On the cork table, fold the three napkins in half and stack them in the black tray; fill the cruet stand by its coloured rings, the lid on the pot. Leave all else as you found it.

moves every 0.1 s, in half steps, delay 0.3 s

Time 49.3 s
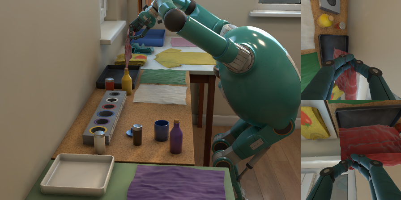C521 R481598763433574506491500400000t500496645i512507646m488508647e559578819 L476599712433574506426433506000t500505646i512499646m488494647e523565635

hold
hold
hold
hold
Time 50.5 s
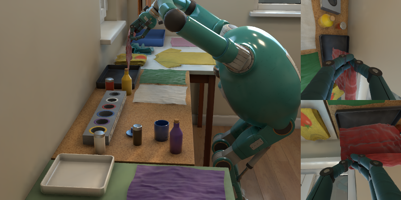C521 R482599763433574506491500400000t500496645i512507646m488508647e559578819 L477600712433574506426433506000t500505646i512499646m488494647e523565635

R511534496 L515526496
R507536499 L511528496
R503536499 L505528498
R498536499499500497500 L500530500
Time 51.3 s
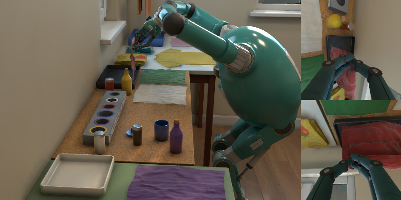C521 R485613762434575506491500400000t500496645i512507646m488508647e559583822 L482610711433574506426433506000t500505646i512499646m488494647e521569633

R477528502 L479526501
R477528502 L478528500
R477526502 L475528501
R477524502 L475526501
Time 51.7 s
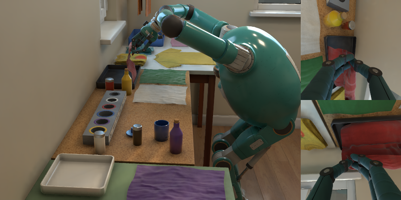C521 R481620762434575506491500400000t500496645i512507646m488508647e558586822 L478617711433574506426433507000t500505646i512499646m488494647e520571633

R475524501 L475524501
R475522501 L472524502
R475522501 L472524502
R476522504 L475524501
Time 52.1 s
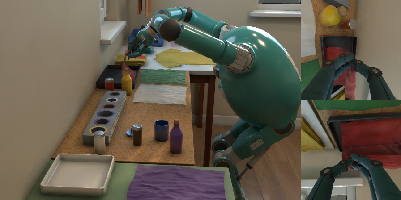C521 R475625763434575506491500400000t500496645i512507646m488508647e556589821 L473623712434575505426433507000t500505646i512499646m488494647e518575634

R477524502 L475524501
R475524501 L472526502
R474522503 L472526502501500498500
R475522501501500498500 L474524503
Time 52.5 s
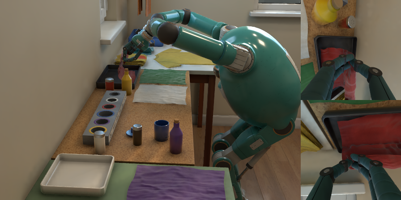C521 R470630763434575506491500400000t500496645i512507646m488508647e553592820 L467628712433574506426433507000t500505646i512499646m488494647e516578635

R475524501 L475524501501500498500
R475524501501500498500 L475524501
R475524501e488506488 L473524501501500498500
R477522502499500497500 L474526503
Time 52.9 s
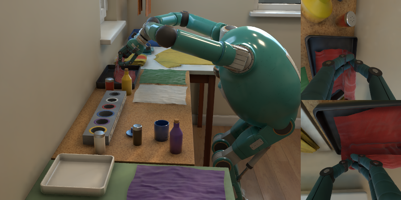C521 R464635764435575506491500400000t500496645i512507646m488508647e550595818 L461634713434575506425434506000t500505646i512499646m488494647e514582637

R479520503 L477524502499500497500
R479520501 L479522501
R484514501 L482514500
R488510501 L488510501
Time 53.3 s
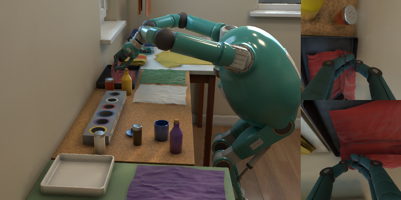C521 R459640764436577506491500400000t500496645i512507646m488508647e548596815 L455639713435576506424435506000t500505646i512499646m488494647e513586638

hold
L498502499
R500500500
L500500500
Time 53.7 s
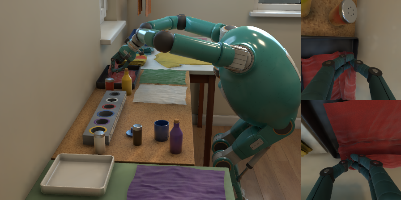C521 R456643765436577506491500400000t500496645i512507646m488508647e546599814 L452642714436577505424436506000t500505646i512499646m488494647e512588640

R500500500501500498500
R504500502500500496500 L504500502500500496500
R506498501499500493500 L506500501500502491500
R510498502499500488500 L508500502499502488500
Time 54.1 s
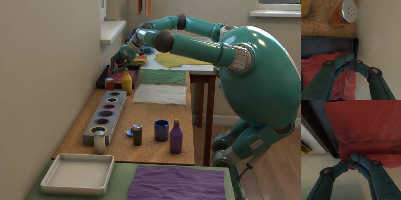C521 R456643765436577506491500400000t500496645i512507646m488508647e546599814 L452642714436577506424436506000t500505646i512499646m488494647e512588640

R513500502499500484500 L511502501499500484500e501494507
R516500503499500479500 L514502502498500481500e502490510
R518498504498500477500 L514502502499500479500
R519498502498500477500 L514504502500500478500
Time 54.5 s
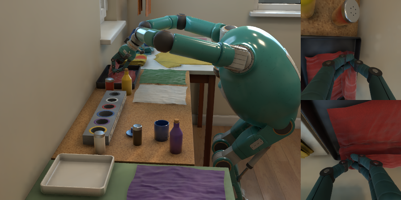C521 R458643765442581505491500400000t500496645i512507646m488508647e546598813 L454642714442581506419441507000t500505646i512499646m488494647e512588640

R517502501499500479500 L514506502498500477500
R517504501499500479500 L515508501497500479500
R521506503500500478500 L517508501499500479500
R521510503500502478500 L517510501499500479500
